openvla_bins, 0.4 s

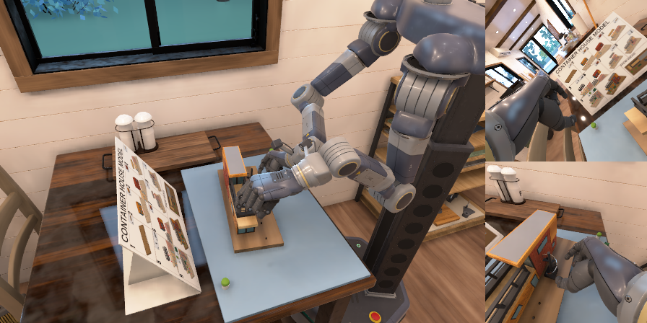R 66 50 1072, -51 73 45, -18 -60 78, 27, tips 15 18 124, 15 76 125, 7 44 74, -10 41 66, -21 39 59. L 18 116 744, -41 79 45, 90 27 34, 27, tips 15 -18 124, 15 -75 125, 6 -44 74, -10 -40 66, -22 -39 59. Base. Camera 787, 1 -80 -61

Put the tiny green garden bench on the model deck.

130 125 133 129 126 125 89 127 122 128 128 134 128 128 128 128 128 128 128 128 128 128 132 130 126 128 128 128 71 128 128 128 128 128 128 128 128 128 128 128 128 128 128 128 128 128 128
